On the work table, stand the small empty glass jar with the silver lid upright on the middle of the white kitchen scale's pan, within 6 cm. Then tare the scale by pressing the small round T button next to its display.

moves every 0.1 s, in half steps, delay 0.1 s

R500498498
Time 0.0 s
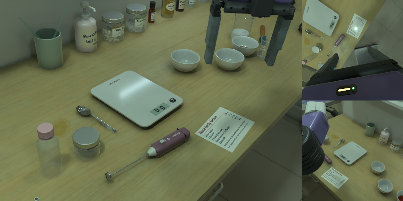C537 R548581387500600500600500505110e633520391

R486500498500502500500
R466504496500504500500
R444510497502508500500
R426514496502512500500
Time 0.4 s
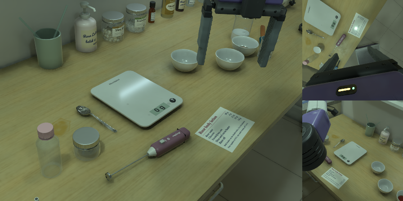C537 R543582387500600500600500503110e629520392

R412516494504514501500
R402520494504518499500
R397520495504520499500
R395520495504522501500
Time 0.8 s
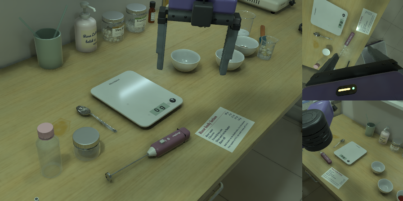C537 R522587386502600502600499491110e609520394

R398524493506522501500
R400528494506522501500
R402536494506522501500
R403544496506522501500
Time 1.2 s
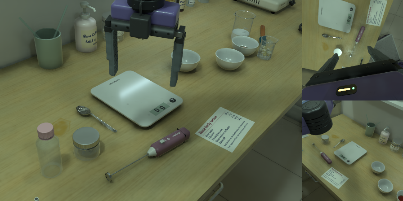C537 R499593385503600505596498474110e585523392

R412550496504520503500
R422558495504518503500
R436560497504516501500
R448560497504512501500
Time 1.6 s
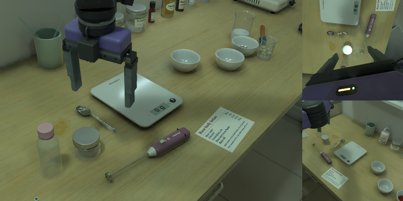C537 R480606384504600507591499460110e565531386

R462556498504508503500
R472552499
R480542499
R486536498
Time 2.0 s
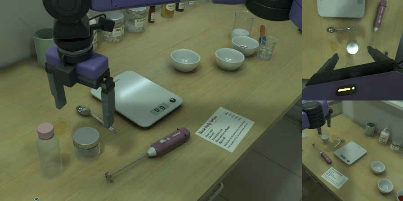C537 R472618384504600508589500455110e554539382

R492522499
hold
hold
hold
R502496500
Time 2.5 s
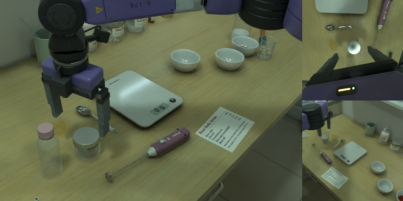C537 R470623384504600508589500455110e552542381

hold
R504494501
R504492499
R502494498
hold
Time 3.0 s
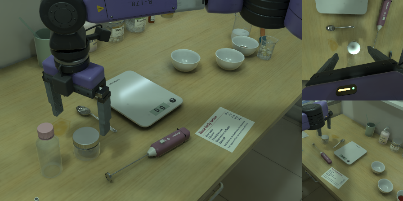C537 R470622384504600508589500455110e552542381

hold
R506514499
R512534500
R512548502
R510554504498502500500
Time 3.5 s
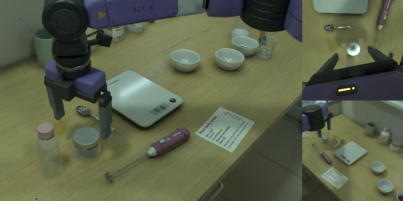C537 R471626384504600508589500455110e553544382

R508552503
R506544503
R504534503
R502522500
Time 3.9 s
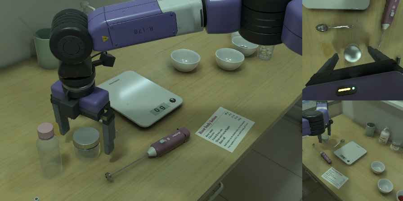C537 R473638385504600507589499454110e553551382

R502510500
hold
hold
hold
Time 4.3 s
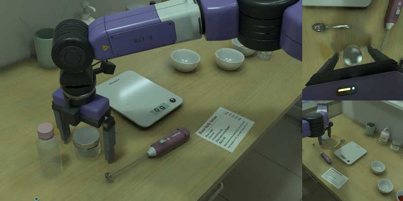C537 R473642385504600507589500454110e553553382

R500496498500500500460
R500496498500500500460
R502496498500500500460
R502496498500500500460
R502496498500500502460
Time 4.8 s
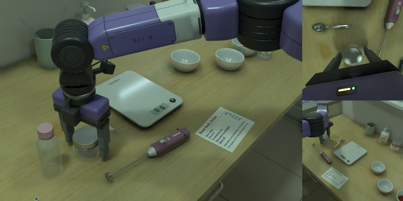C537 R473642385504600507589499454072e553553382

R502496500502500502460
R502498500502500500490
R502498500500500500490
R502488500500500500490
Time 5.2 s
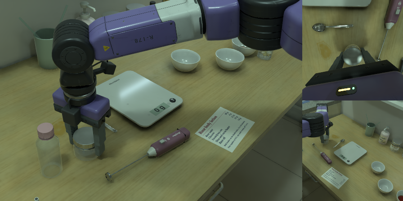C537 R473642385504600508589500454059e553553382

R503470505
R508452513
R514440527
R523440546
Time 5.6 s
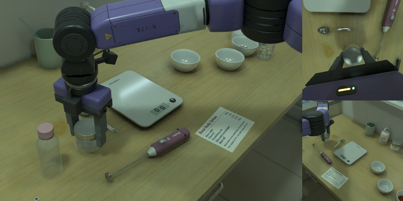C537 R474635388504600508589500454059e554550383

R533450568
R541466586
R541482594
R543494596500498500500
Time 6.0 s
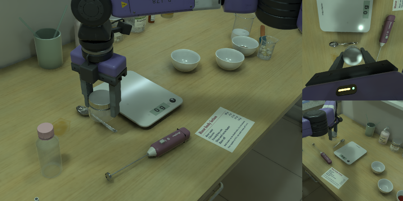C537 R481626404504600507589500454059e561545387

R545496597
R542498590
R537500583
R532506574
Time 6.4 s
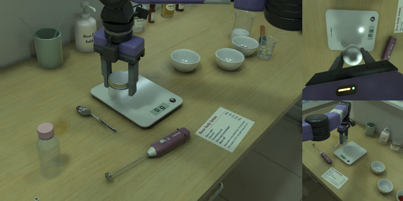C537 R490626425504600507589500455059e567546390

R530514562
R524520549
R518522539
R512522526
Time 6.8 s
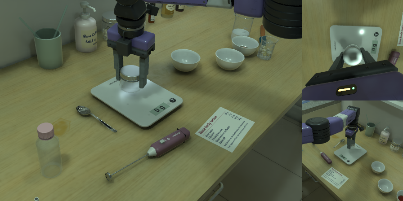C537 R496630438504600507589500455059e567550390

R508520515
R503512507
R502504500
hold
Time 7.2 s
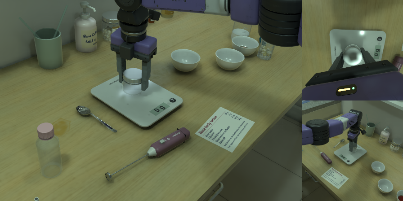C537 R497635441504600508589500455059e565554389

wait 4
R500496498
hold
R500496498
R500496498
hold
hold
R502500498
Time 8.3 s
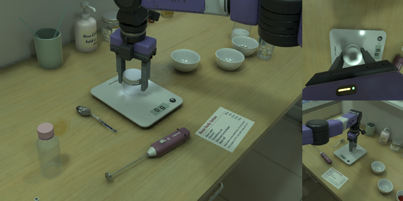C537 R497635441504600508589500455059e565554389

R502504498
R502506498
R500506500
R500504500
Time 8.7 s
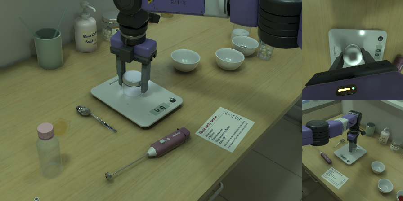C537 R497637441504600507589500455059e565555389

R502500498
R502502498
hold
R502496498
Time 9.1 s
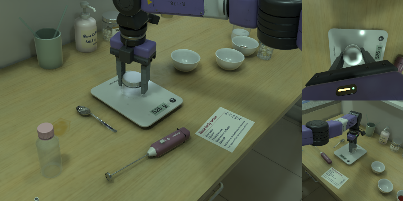C537 R497637441504600508589500455059e565555389

hold
hold
hold
R500496500
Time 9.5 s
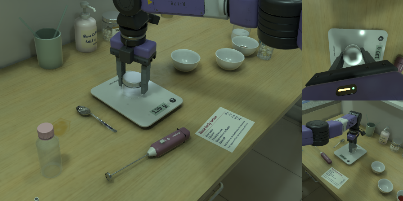C537 R497637441504600508589500455059e565555389

hold
R500496498502500500522
hold
R502496500
